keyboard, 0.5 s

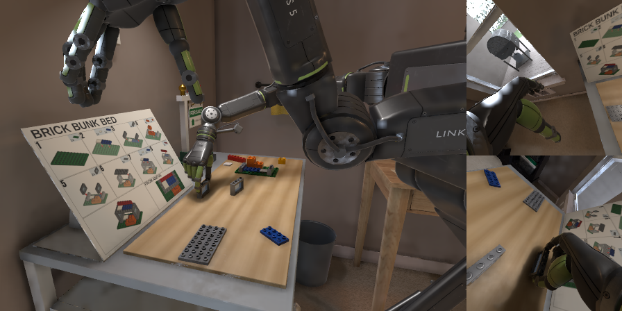R -95 307 754, -1 100 -1, -32 -1 -95, 37, tips 15 11 124, 16 83 125, 7 44 69, -10 40 61, -21 40 56. L -101 11 300, 0 100 0, 100 0 9, 96, tips 15 12 123, 21 -106 124, 4 -106 125, -13 -107 122, -28 -104 102. Base. Camera 348, 0 27 96, 100 0 0

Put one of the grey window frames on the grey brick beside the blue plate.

R> d41 r35 w69 x15 middle 0 0 -5 ring 0 0 -3 little -1 0 -3
